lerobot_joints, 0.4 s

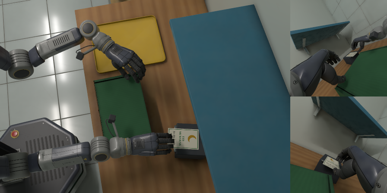R joints -24 18 28 77 -31 -10 32, 673 -200 104, 73 0 -68, 67 -20 72, 26, tips 15 27 124, 21 67 125, 4 68 125, -12 68 122, -28 70 109. L joints 0 29 7 71 70 -65 -68, 612 51 139, 33 -59 -74, -49 56 -67, 54, tips 15 -12 125, 21 -81 126, 4 -81 125, -13 -82 122, -27 -84 110. Torso joints 600. Base. Camera 543 -450 1258, 8 35 -93, 97 -25 -1
{"right_j1.pos": -24.4, "right_j2.pos": 17.6, "right_j3.pos": 28.4, "right_j4.pos": 77.1, "right_j5.pos": -31.4, "right_j6.pos": -9.7, "right_j7.pos": 31.6, "right_grip.pos": 27, "right_thumb_x.pos": 15.1, "right_thumb_y.pos": 26.6, "right_thumb_z.pos": 124.3, "right_index_x.pos": 20.6, "right_index_y.pos": 67.3, "right_index_z.pos": 125.0, "right_middle_x.pos": 3.9, "right_middle_y.pos": 67.6, "right_middle_z.pos": 124.8, "right_ring_x.pos": -12.5, "right_ring_y.pos": 68.3, "right_ring_z.pos": 121.8, "right_little_x.pos": -27.5, "right_little_y.pos": 70.2, "right_little_z.pos": 109.3, "left_j1.pos": 0.4, "left_j2.pos": 28.6, "left_j3.pos": 6.6, "left_j4.pos": 71.0, "left_j5.pos": 70.0, "left_j6.pos": -64.7, "left_j7.pos": -68.0, "left_grip.pos": 56, "left_thumb_x.pos": 15.1, "left_thumb_y.pos": -12.4, "left_thumb_z.pos": 124.9, "left_index_x.pos": 21.1, "left_index_y.pos": -81.0, "left_index_z.pos": 125.6, "left_middle_x.pos": 3.9, "left_middle_y.pos": -81.3, "left_middle_z.pos": 125.3, "left_ring_x.pos": -13.0, "left_ring_y.pos": -81.9, "left_ring_z.pos": 122.0, "left_little_x.pos": -27.4, "left_little_y.pos": -83.5, "left_little_z.pos": 109.5, "t1.pos": 600.2, "forward.pos": 0.0, "left.pos": 0.0, "turn_left.pos": 0.0}

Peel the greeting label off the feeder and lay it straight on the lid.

{"right_j1.pos": -26.2, "right_j2.pos": 18.0, "right_j3.pos": 30.9, "right_j4.pos": 76.2, "right_j5.pos": -33.6, "right_j6.pos": -8.8, "right_j7.pos": 32.9, "right_grip.pos": 27, "right_thumb_x.pos": 15.3, "right_thumb_y.pos": 26.4, "right_thumb_z.pos": 124.3, "right_index_x.pos": 20.6, "right_index_y.pos": 67.4, "right_index_z.pos": 124.9, "right_middle_x.pos": 4.0, "right_middle_y.pos": 67.8, "right_middle_z.pos": 124.8, "right_ring_x.pos": -12.5, "right_ring_y.pos": 68.2, "right_ring_z.pos": 121.8, "right_little_x.pos": -27.5, "right_little_y.pos": 70.8, "right_little_z.pos": 109.2, "left_j1.pos": 0.4, "left_j2.pos": 28.6, "left_j3.pos": 6.6, "left_j4.pos": 71.0, "left_j5.pos": 70.0, "left_j6.pos": -64.7, "left_j7.pos": -68.0, "left_grip.pos": 56, "left_thumb_x.pos": 15.0, "left_thumb_y.pos": -12.6, "left_thumb_z.pos": 124.9, "left_index_x.pos": 21.1, "left_index_y.pos": -81.2, "left_index_z.pos": 125.6, "left_middle_x.pos": 3.9, "left_middle_y.pos": -81.4, "left_middle_z.pos": 125.3, "left_ring_x.pos": -12.9, "left_ring_y.pos": -81.5, "left_ring_z.pos": 122.0, "left_little_x.pos": -27.3, "left_little_y.pos": -83.2, "left_little_z.pos": 109.5, "t1.pos": 600.2, "forward.pos": 0.0, "left.pos": -0.2, "turn_left.pos": 0.0}
